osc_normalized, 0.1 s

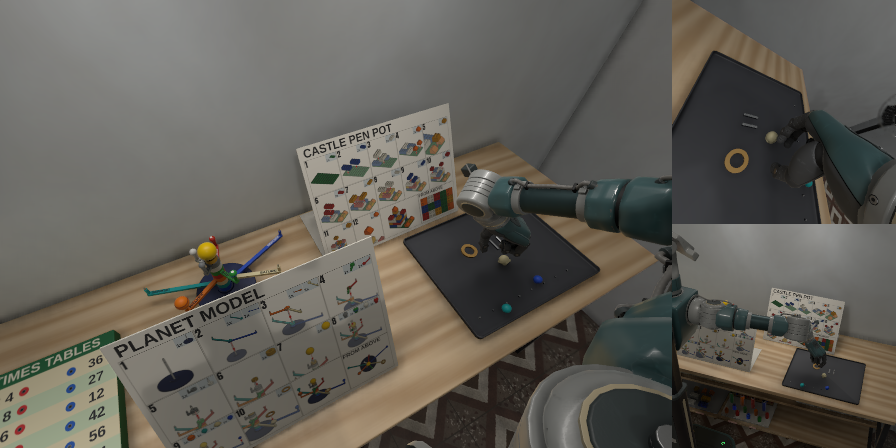R 379 -562 82, -1 0 -100, -36 -93 0, 31, tips 15 24 124, 24 70 126, 7 69 125, -10 41 66, -22 39 59. Base. Head -24 50. Camera 122 -38 706, 59 -26 -77, -41 -91 0

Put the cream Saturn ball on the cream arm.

[-0.010, -0.016, -0.005, -0.003, 0.000, -0.111, 0.37, 0.000, 0.000, 0.000, 0.000, 0.000, 0.000, 0.000, 0.000, 0.000, 0.000, 0.000, 0.000, 0.000, 0.000, 0.000, 0.000, 0.000, 0.000, 0.000, 0.000]
